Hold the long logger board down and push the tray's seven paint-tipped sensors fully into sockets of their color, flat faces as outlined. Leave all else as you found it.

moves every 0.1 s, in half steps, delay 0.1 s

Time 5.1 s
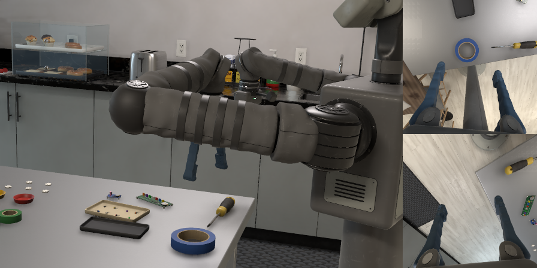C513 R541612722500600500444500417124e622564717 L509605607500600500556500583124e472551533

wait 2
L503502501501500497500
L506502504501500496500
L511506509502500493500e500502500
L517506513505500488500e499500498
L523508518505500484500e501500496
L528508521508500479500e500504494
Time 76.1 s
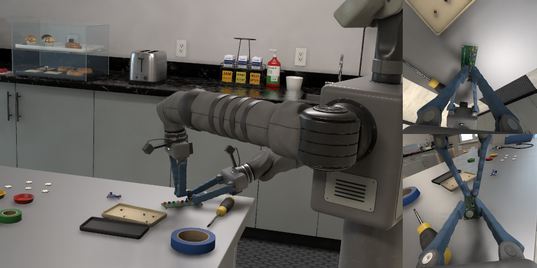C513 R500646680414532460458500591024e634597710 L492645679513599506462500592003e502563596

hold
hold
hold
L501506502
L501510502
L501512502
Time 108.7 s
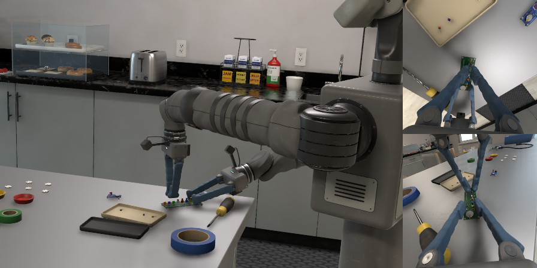C513 R499646681414532460458500591024e634597710 L486645677500600500460500592003e503562597

L501506502
hold
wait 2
L501502502
L501506502
L501508502
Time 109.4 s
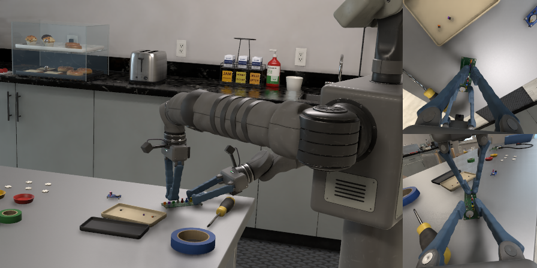C513 R499646681414532460458500591024e634597710 L486647677500600500459500591003e504563597

L501508502
L501506502
L500506500
hold
hold
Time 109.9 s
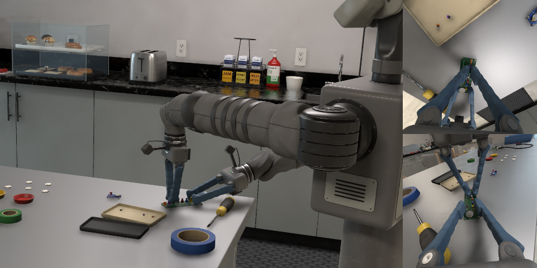C513 R499646681414532460458500591024e634597710 L486648677500600500459500591003e504564597

hold
L498506501
L498510501
L498514501
L498514501
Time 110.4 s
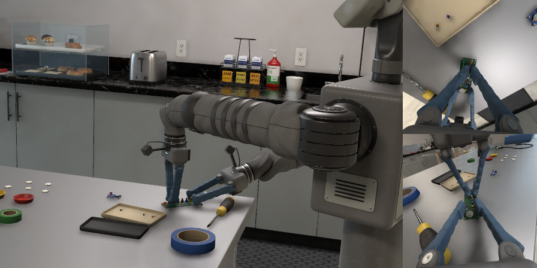C513 R500646681414532460458500591024e634597710 L486649677500600500459500591003e504565597

L500512500
L500510500
hold
hold
L498502501
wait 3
L500500500
hold
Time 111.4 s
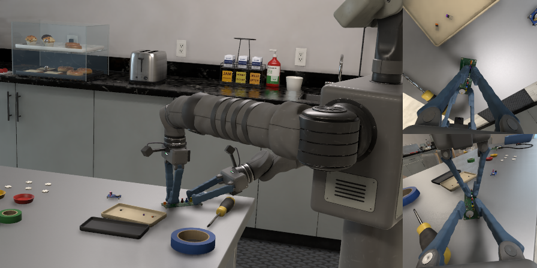C513 R499646681414532460458500591024e634597710 L486649677500600500459500591003e504565598

hold
hold
L498500501500500500505
hold
hold
L498492501
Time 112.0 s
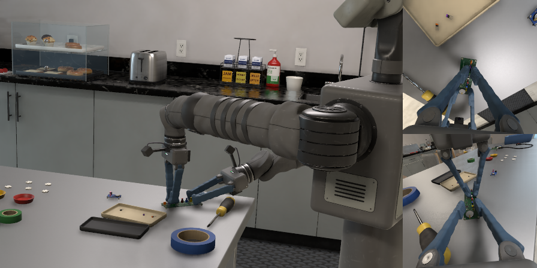C513 R499646681414532460458500591024e634597710 L486649677500600500459500591003e504565597

L497482499
L491468490500502500497
L477458474500504500500
L449460441497514499500
L424470409497522499500
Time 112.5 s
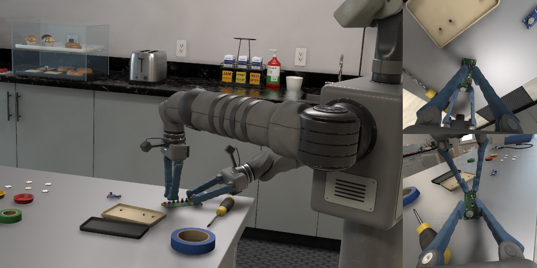C513 R499646681414532460458500591024e634597710 L484645675500600500460500592011e501562595

L407490387497528499500
L407508387497528499500e426490402
L427522410497520497500
L451528440497512499500
L476522472497506499500
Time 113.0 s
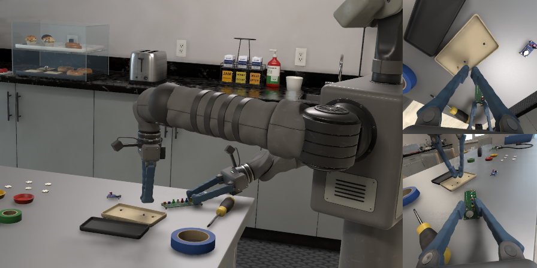C513 R500646681414532460458500591024e634597710 L466643653500600499477501597006e485558574

L490512489
hold
hold
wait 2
L507504502500498500500
L513510502
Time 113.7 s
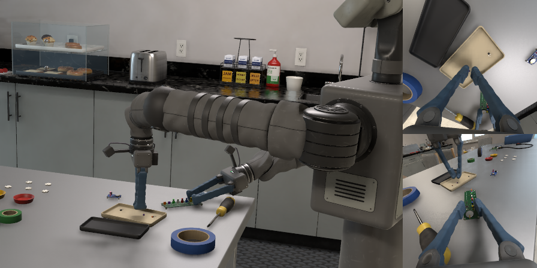C513 R500646681414532460458500591024e634597710 L464645651500600498479502598006e484559574

L518514503
L518516503502498499500
L511516503
L504516501
L502514499500500500500
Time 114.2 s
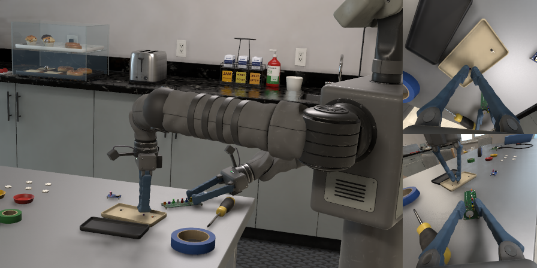C513 R500646681414532460458500591024e634597710 L468648651500600499477501597006e484560573

L500514500
L501512502
L499512503
L499510503
L498508501
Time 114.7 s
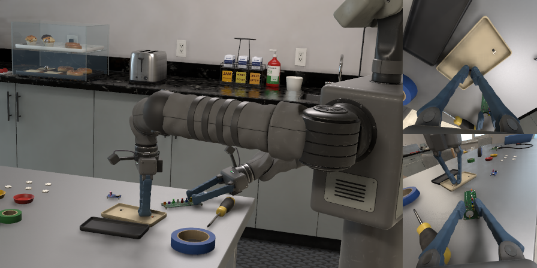C513 R500646681414532460458500591024e634597710 L468650651500600499477501597006e484562574

L500508500
hold
hold
L500508500500500500495
hold
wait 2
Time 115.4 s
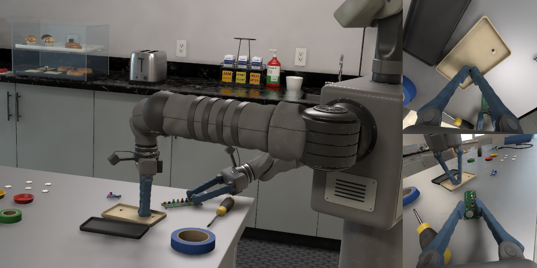C513 R500646681414532460458500591024e634597710 L468651651500600499477501597004e484562574

hold
hold
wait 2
L500500500503500503500
L500490500510502505500
L504478505518514509500
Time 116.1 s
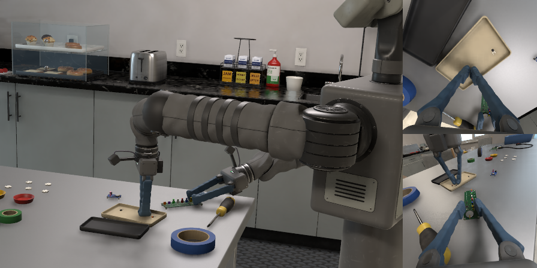C513 R500646681414532460458500591024e634597710 L468650651499600501478498597001e483561572

L506466513525532513500
L512464524526566521500
L514468531524598530500e477494449
L516472537520618538500e481504456
L516478537519624544500
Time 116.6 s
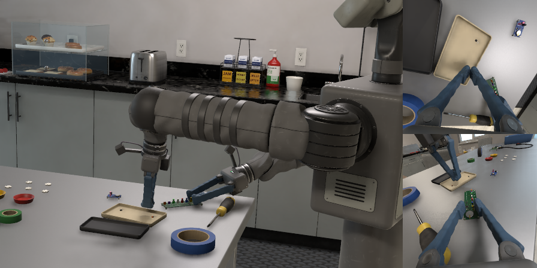C513 R500646681414532460458500591024e634597710 L470644656489597522529482594001e478558561

L515482535514624550500
L517486532512622557500
L517488532508620565500
L515490533506616572500e492512475
L515492535504612577500
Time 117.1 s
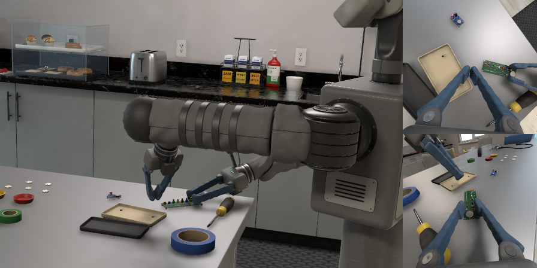C513 R500646681414532460458500591024e634597710 L473640662480588543591501540001e476562555

L515494535500608580500
L515494535498606585500
L517498534496602592500
L517500534495596596500e502504508
L518504536495588596500
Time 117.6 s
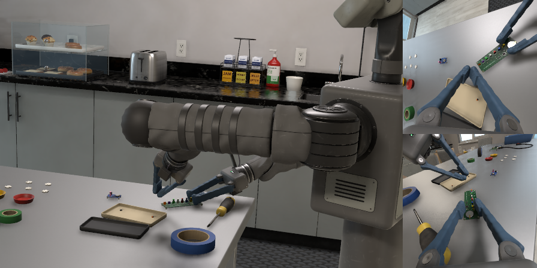C513 R500646681414532460458500591024e634597710 L477639669471573562575557467000e475563553

L514508531501566582500
L512516524511542561500
L508522512521520539500
L504524505529508526500
L500520500528502516500
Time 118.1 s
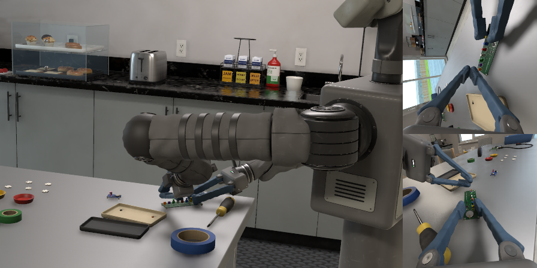C513 R500646681414532460458500591024e634597710 L480642675465551578521586453000e476575552

L499516498525500511500
L499510498
hold
hold
hold
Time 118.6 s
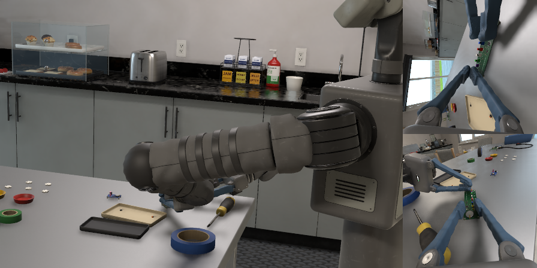C513 R500646681414532460458500591024e634597710 L480645674462541583516591463000e477585548

L500502500
L500506500
L500508500
L500508500
L501508502
L500508500
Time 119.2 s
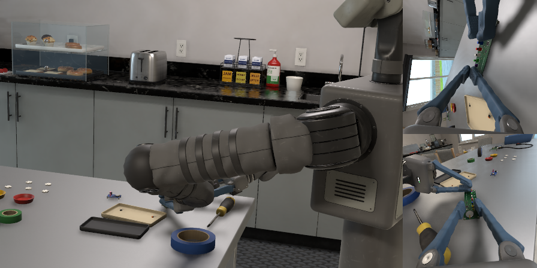C513 R500646681414532460458500591024e634597710 L480646674463541583516591463000e477586548

L500508500
L500508500
hold
L500506500
hold
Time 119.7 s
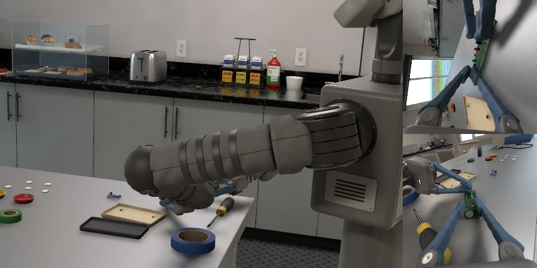C513 R500646681414532460458500591024e634597710 L480647674462541583517591463000e478587548

hold
hold
L500502500500500500510
L500502500500500500504
L498498501493500498500
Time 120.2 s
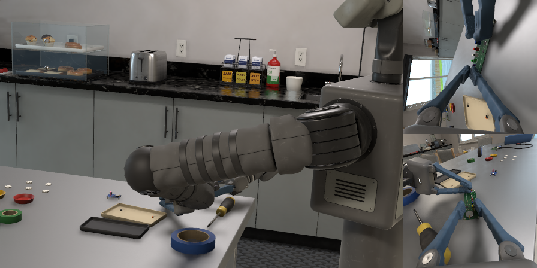C513 R500646681414532460458500591024e634597710 L480647674462541583516591463000e478587548

L499494503482500491500
L499492503465500484500e489398545
L502498499450500476500e497358568
L505498496439500473500
L503498495436500472500
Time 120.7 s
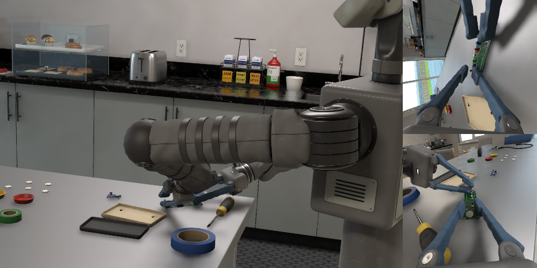C513 R500646681414532460458500591024e634597710 L480646674467560573524580445010e476574554

L499498498439498473500e543368593
L498496501443498474500e543424581
L501498504445498474500e537482568
L506500504443500472500e537528568
R502516499 L509504503438500470500e550556585
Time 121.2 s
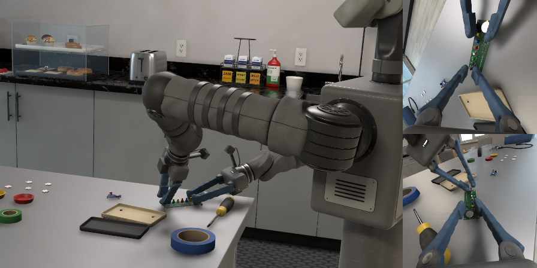C513 R500646681414532460458500591024e634597710 L480646674480589541537545419010e483551572

L511508503438502470500
L511510503445500474500
L511510501458500480500
L506510498475500487500
L501510497
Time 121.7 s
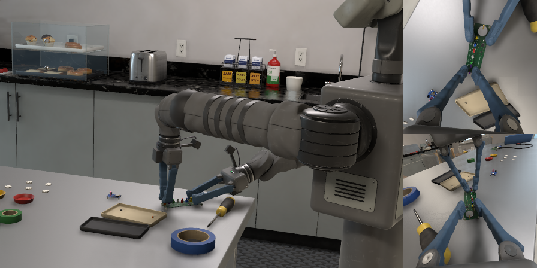C513 R500646681414532460458500591024e634597710 L481648675499600503541503409010e498563591

hold
hold
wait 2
L498500501500500500496
hold
hold
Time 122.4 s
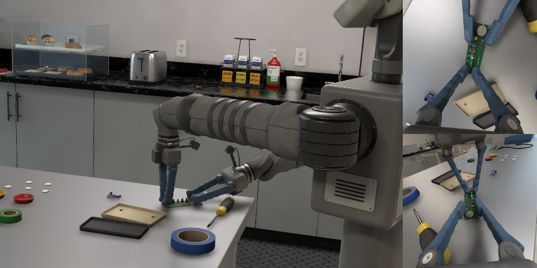C513 R500646681414532460458500591024e634597710 L481649674500600500541500409010e502566595

hold
hold
hold
hold
L500496500
L500492500
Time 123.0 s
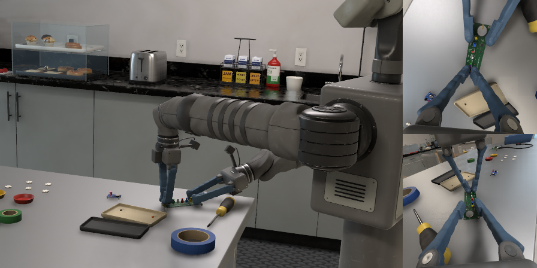C513 R500646681414532460458500591024e634597710 L481649674500600500541500409003e502566595

L500484500
L500480500500494500500
L500480500500476500500
L501484502500450500500
L499488503500414500500e506480506
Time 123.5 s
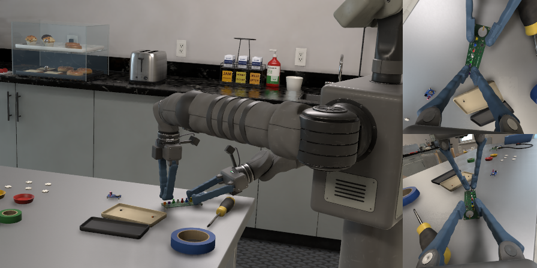C513 R500646681414532460458500591024e634597710 L482645674500600500548500412003e501564595

L501492502500388500500e506484506
L501494502500370500500e506488504
L501494502500366500500e503492503
L501496502499364498500e503498501
L503496501499364498500e503498503
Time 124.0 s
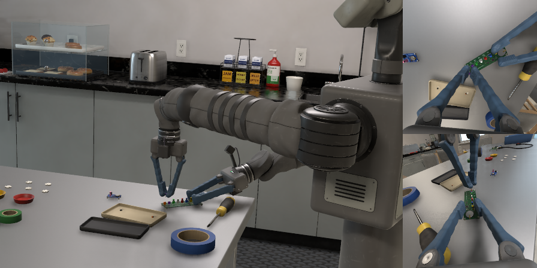C513 R500646681414532460458500591024e634597710 L482643675499600500597501477003e501560595

L503498501499364498500e500504500
L503500503500364500500
L501500504500364500500
L501500502500362500500e503498501
L501500502500362500500e500504500
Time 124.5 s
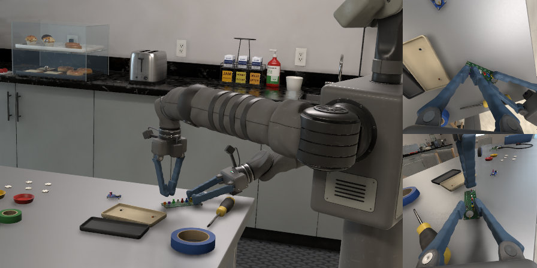C513 R500646681414532460458500591024e634597710 L482643675500600500572500570003e502560596

L503502501500364500500e500504500
L503504501500364500500e500504500
L501506502500372500500e501504502
L501508502500398500500
L501510502500430500500
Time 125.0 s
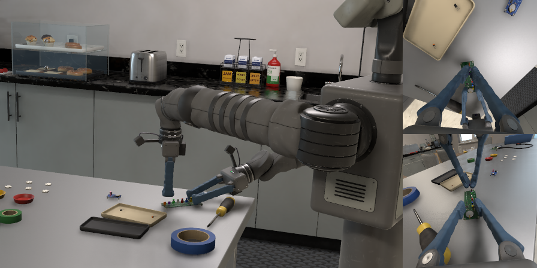C513 R500646681414532460458500591024e634597710 L483643675500600500481500598003e502561596

L501514502500462500500
L500518500
hold
L498508501
hold
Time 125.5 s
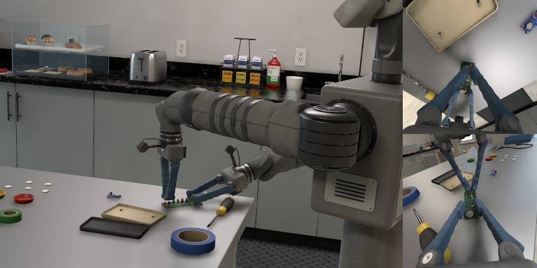C513 R500646681414532460458500591024e634597710 L483646675500600500459500591003e503562596

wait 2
L500504500
L499506503
L498508501
hold
L500506500
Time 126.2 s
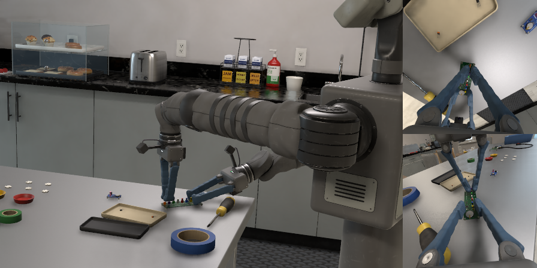C513 R500646681414532460458500591024e634597710 L483647675500600500459500591003e503563597

L500506500
hold
hold
hold
hold
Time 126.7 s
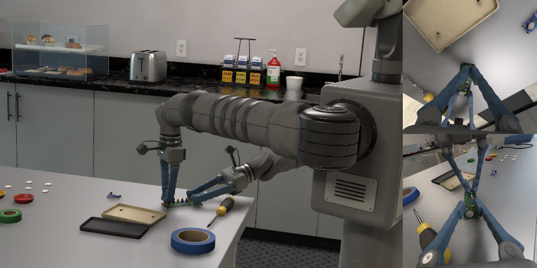C513 R500646681414532460458500591024e634597710 L483648675500600500459500591003e503564597

hold
hold
L500502500
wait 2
L500506500
L500510500
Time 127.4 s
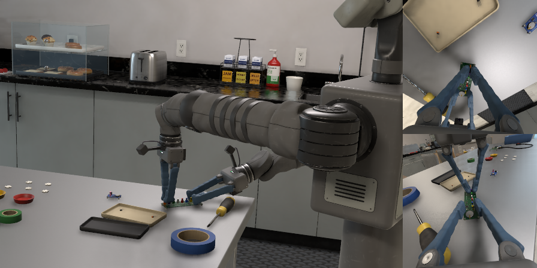C513 R500646681414532460458500591024e634597710 L483648675500600500459500591003e503564597

L500514500
L500516500
hold
hold
hold
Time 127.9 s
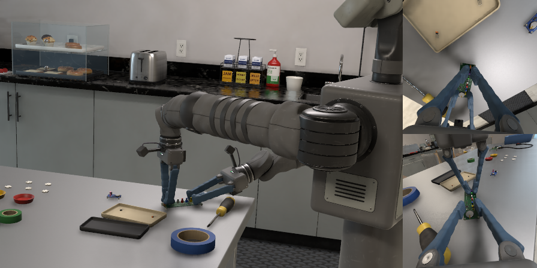C513 R500646681414532460458500591024e634597710 L483649675500600500459500591003e503565597

hold
L498500501
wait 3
L498500501500500500505
hold
L500498500
L500490500
L499478498500502500505
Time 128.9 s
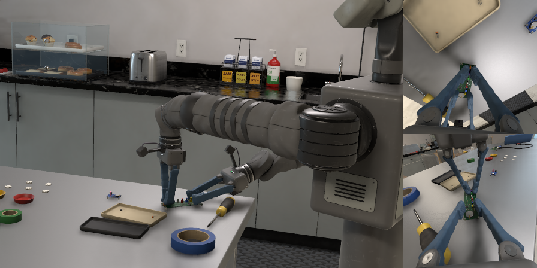C513 R500646681414532460458500591024e634597710 L483649675500600500459500591011e503564597

L495466491500510500497
L491460478500528500500
L483464461500560500500
L477472447498588501500
L475484441498606501500
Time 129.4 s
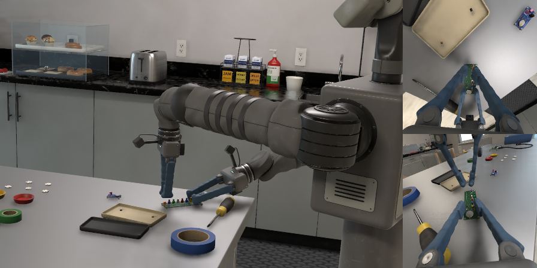C513 R500646681414532460458500591024e634597710 L480642670499600500487500599006e495559589

L475492441498612501500e451496438
L475500441496612499500
L475506441496612499500
L476514438496612499500
L475520441498602501500
